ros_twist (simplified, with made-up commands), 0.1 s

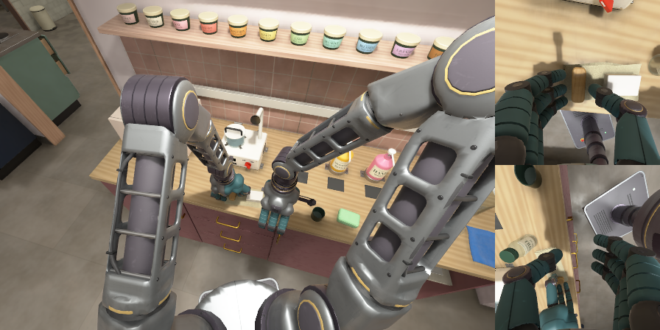R 416 -206 192, 0 0 -100, -86 51 0, 70, tips 0 -50 232, 37 48 235, 0 48 235, -37 48 234. L 632 -47 54, 21 -11 -97, -33 -94 4, 50, tips 0 41 232, 37 -38 234, 0 -38 234, -37 -37 235. Camera 50 -16 1057, 59 -11 -80, -19 -98 0

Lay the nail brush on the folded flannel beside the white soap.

right_twist: {linear: {x: 0.000, y: 0.000, z: 0.000}, angular: {x: 0.00, y: 0.00, z: 0.00}}
right_gripper: {position: 0.070}
right_thumb: {thumb_x: 0.000, thumb_y: 0.000, thumb_z: 0.000}
right_index: {index_x: 0.000, index_y: 0.000, index_z: 0.000}
right_middle: {middle_x: 0.000, middle_y: 0.000, middle_z: 0.000}
right_ring: {ring_x: 0.000, ring_y: 0.000, ring_z: 0.000}
left_twist: {linear: {x: -0.006, y: 0.012, z: 0.134}, angular: {x: 0.00, y: 0.00, z: 0.09}}
left_gripper: {position: 0.051}
left_thumb: {thumb_x: 0.000, thumb_y: 0.000, thumb_z: 0.000}
left_index: {index_x: 0.000, index_y: 0.000, index_z: 0.000}
left_middle: {middle_x: 0.000, middle_y: 0.000, middle_z: 0.000}
left_ring: {ring_x: 0.000, ring_y: 0.000, ring_z: 0.000}
